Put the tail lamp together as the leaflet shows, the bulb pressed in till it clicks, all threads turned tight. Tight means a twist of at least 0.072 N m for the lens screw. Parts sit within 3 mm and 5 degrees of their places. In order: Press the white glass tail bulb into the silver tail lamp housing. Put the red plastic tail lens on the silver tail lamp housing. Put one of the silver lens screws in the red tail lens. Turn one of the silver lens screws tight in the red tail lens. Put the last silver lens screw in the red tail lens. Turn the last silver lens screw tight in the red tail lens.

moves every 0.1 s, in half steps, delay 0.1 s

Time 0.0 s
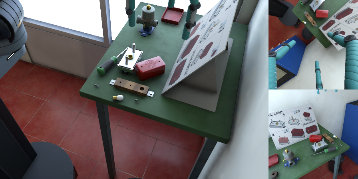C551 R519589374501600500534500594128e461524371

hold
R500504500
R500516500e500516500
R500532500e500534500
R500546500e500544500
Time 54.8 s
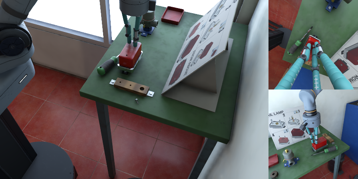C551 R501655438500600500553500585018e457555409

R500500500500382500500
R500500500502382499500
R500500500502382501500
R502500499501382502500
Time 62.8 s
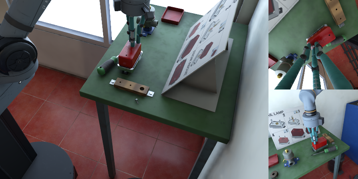C551 R502655438500600500474500404018e462558403

R500504500500502500482
hold
R498504501
hold
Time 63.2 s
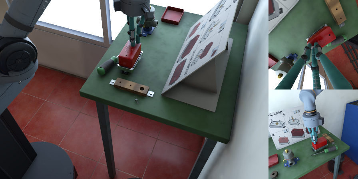C551 R502655438500600500473500404010e462558403

hold
hold
R500504500500508500500
R500502500500548500500
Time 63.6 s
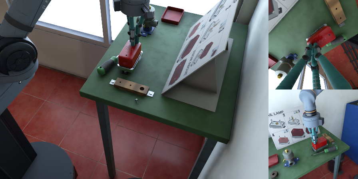C551 R502655438500600500473500404008e462558403

R500502500498592501500
R500502500498614501500
R500502500500620500500
R500502500500618500500e495494512
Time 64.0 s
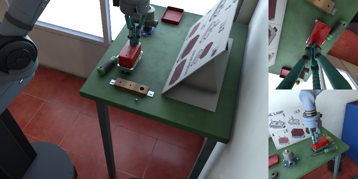C551 R502655438500600500425500433008e461557404

R500502500498618501500
R500502500498618501500
R500502500500618500500
R500502500500618500500
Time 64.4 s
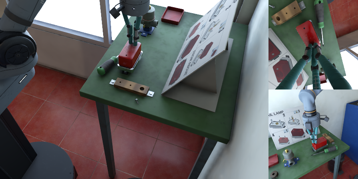C551 R502655438500600499401500515008e460556406

R500502500498618501500
R500502500498616501500
R500502500499618502500
R500502500499618502500
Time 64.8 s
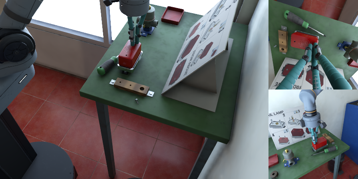C551 R502655438500600500448500586008e459556407

R500502500498618501500
R500502500500618500500
R500502500500620500500
R500502500500618500500
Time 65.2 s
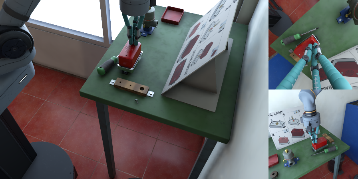C551 R502655438500600500533500594008e458556409

R500502500500618500500
R500502500498618501500
R500502500499618502500
R500502500500618500500
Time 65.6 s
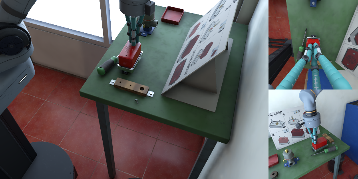C551 R502655438500600500594500535008e457556411

R500502500498618501500e489506514
R500504500498618501500
R500504500498610501500
R500504500500568500500
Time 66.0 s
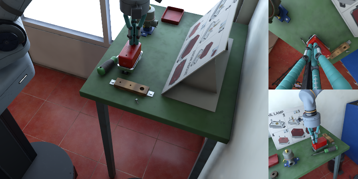C551 R502655438500600500586500450008e455557413

R500504500500524500500
hold
hold
R499504498499500502512
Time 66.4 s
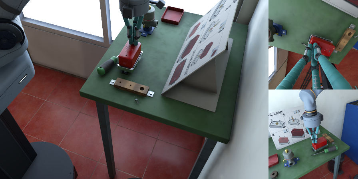C551 R502655438501600500567500426007e454557413

hold
hold
hold
R500504500500498500500
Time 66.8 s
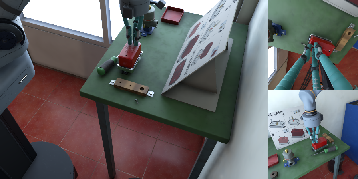C551 R502655438500600500567500425019e455557413

hold
R500500500
R501494502
R501486502
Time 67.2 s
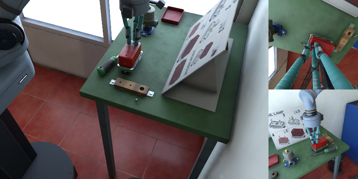C551 R501655438500600500567500425019e455557413

R500482500
R500486500
R502494499
hold
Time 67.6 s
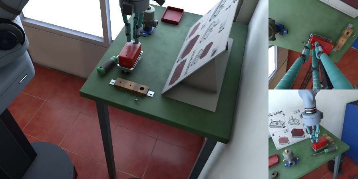C551 R502652438500600500567500426019e454556413

hold
hold
R501500496500486500500
R501500489500470500500
R500500479500448500500
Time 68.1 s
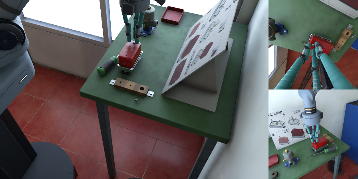C551 R502652438500600500570500429019e454556412

R500500473502430499500
R501502468502416499500
R503502468500412500500
R503502468501410502500
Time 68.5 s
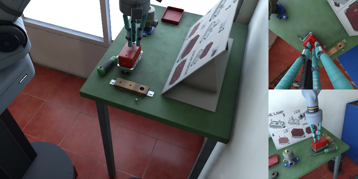C551 R502652431500600500598500478019e455553407

R502502466501410502500
R500502466502410499500
R500500466502410499500
R500502466500408500500
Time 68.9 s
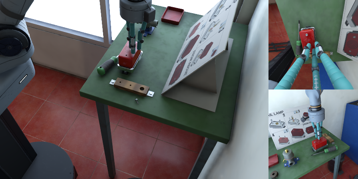C551 R502653425500600500593500536019e456552403

R502502466501408502500
R502502466501410502500
R502502466500410500500
R500502466500410500500
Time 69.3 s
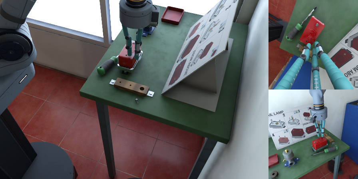C551 R503653417500600500542500591019e457550395

R501502468501410502500
R502502466501408502500
R502502466502410501500
R502502466502410499500
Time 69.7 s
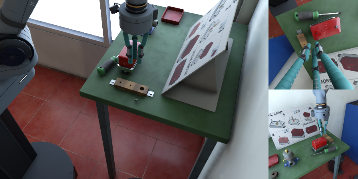C551 R503653410500600499484501599019e458549391

R502500466500410500500
R500502466500410500500
R500502466501410502500
R502502466501410502500
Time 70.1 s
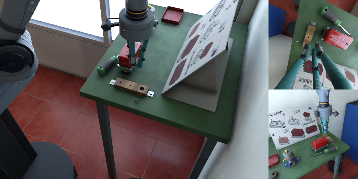C551 R503654403500600500425500567019e458548384

R502502466500410500500
R502504466500410500500e500496479
R502506466500410500500
R501516468500410500500
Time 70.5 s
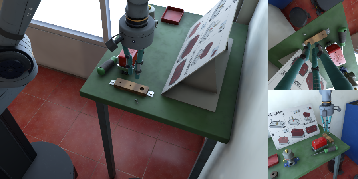C551 R504654396500600499400500506019e459548378

R500532466501410502500
R502548466501412502500
R502556470502420499500
R500546479502440499500
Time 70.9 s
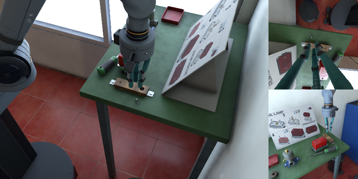C551 R504661388500600499418499442019e462550374

R500530485500460500500
R500514494500482500500
R499504498
R500498500499500498500
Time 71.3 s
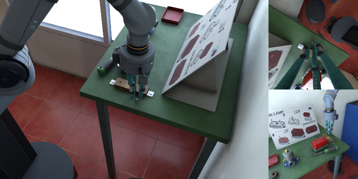C551 R504668385499600500441499419019e466553372

hold
R500500500
hold
R500506500500496500500
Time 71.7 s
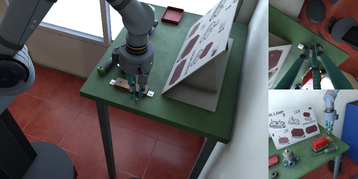C551 R504668385500600500441500419019e466552372

R500512500500492500500
R500518500500490500500
R500524500500490500500
R498524501500492500500
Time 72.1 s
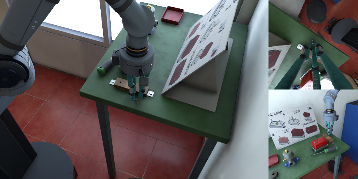C551 R504670385500600499445500416019e467553372

R500518500
R500510500
R500504500
hold
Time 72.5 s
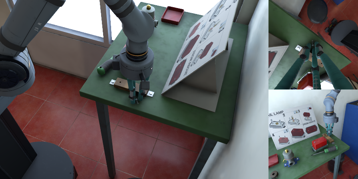C551 R504674385500600499448500414019e469555373

hold
R500504500501500502491
hold
hold
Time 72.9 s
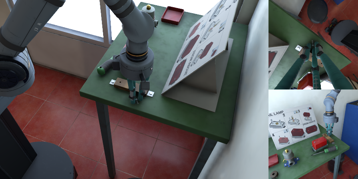C551 R505674385500600500449500414017e469555373

hold
hold
R498502501500500500500
hold
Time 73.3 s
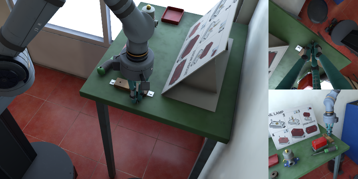C551 R505674385500600500448500414012e469556373

hold
R497492505502504501500
R497480511506512500500
R499460525511526497500
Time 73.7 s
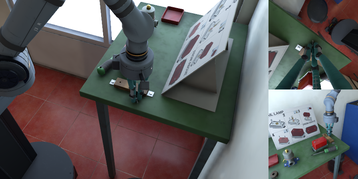C551 R504673386500600501447501416012e469555372

R501448539520542496500
R502452556530558495497
R498470563537566499500
R500492563539566503500
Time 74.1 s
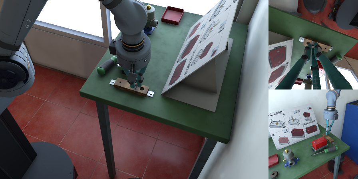C551 R504664395506598517421516440012e462550370

R502510556537560506500
R501526546531548505500
R500536529523534506500
R500530515514518504500
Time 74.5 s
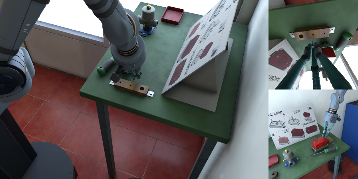C551 R503667407513592536404522480012e462550367

R502520506507508502500
hold
hold
hold
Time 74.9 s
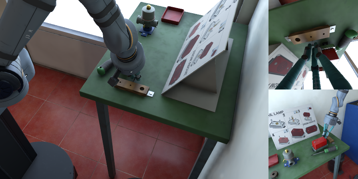C551 R504671408514591539403521487012e465554366

R499500496
R497500497
R494496493496500501500
R494494493490500503500
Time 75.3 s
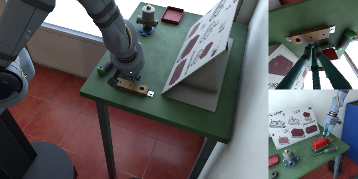C551 R503671407514591539403521487012e465554366

R494496495483500507500
R495496497476500509500
R494498495468500512500
R494498493464500513500
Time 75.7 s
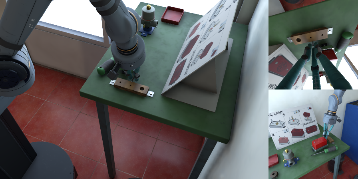C551 R502669406508597524402512483011e463551375

R495500491464500513500
R500500492467500510500
R501496496475500507500
R500488500487498504500
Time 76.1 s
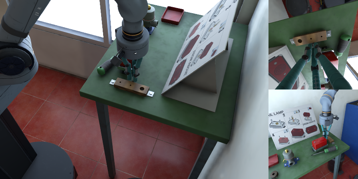C551 R502669405501600504402502482010e464552384

R501482504494494502500
R499486502
hold
hold
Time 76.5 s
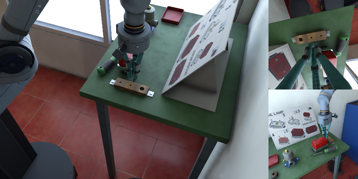C551 R502666405500600500402500479010e463552387

R500500500500502500508
R503502503500508500500
R505504509500514500500
R508508514500522500500
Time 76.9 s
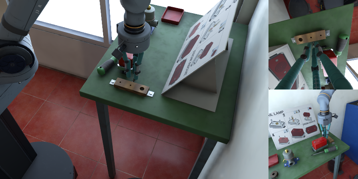C551 R502666405500600500401500483018e463552387

R510508518500526500500
R509508516500524500500
R507506510499518498500
R506502505499510498500
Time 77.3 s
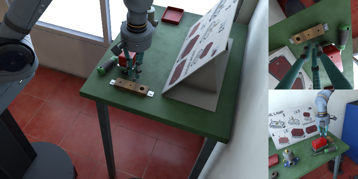C551 R504668409500600500400500502018e465554391

R501500502
hold
hold
R500506500
R500512500
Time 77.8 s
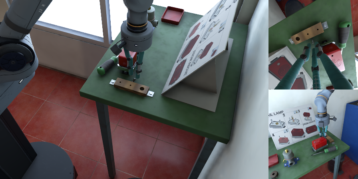C551 R504668409500600500400500503018e465555391

R500518500500498500500
R500522500
R500522500
R500518500
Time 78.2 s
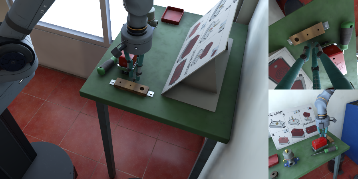C551 R504671409500600499400500502018e467556392

R500510500
R500504500
R500502500
hold
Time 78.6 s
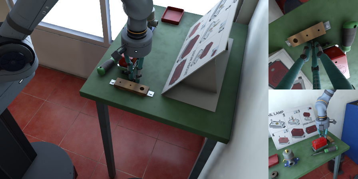C551 R504674409500600500400500502018e468557392

hold
R500502500500500500492
hold
hold
hold
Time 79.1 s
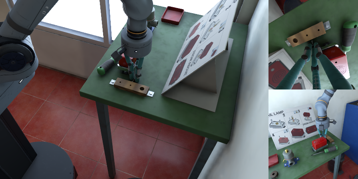C551 R504674409500600500400500502012e468557392

R500500500
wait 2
R500494500504498499500
R500490500508496498500
R497484497519492492500
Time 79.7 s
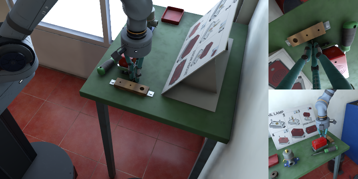C551 R504674410501600501400501501012e468557392

R497482497528486489500
R496482495533484486500
R498486494535484483500
R498490494531486484500e492498417
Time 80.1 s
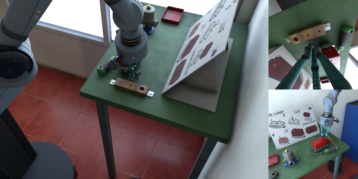C551 R503670409508597522401510492012e465552381

R498496492527488486500e495510422
R498502494520490490500
R499506498513494494500
R501506502
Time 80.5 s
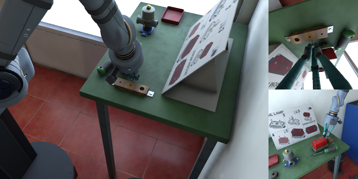C551 R502670408515591539403521487012e463554366

hold
hold
hold
R499500498
R497498497498500501500
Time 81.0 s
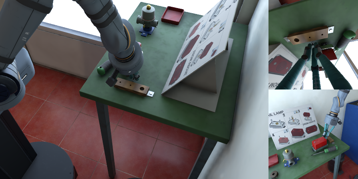C551 R502671408514591540403521487012e464554365

R494496495494500502500
R494494495489500505500
R494496495481498508500
R497498497474498510500
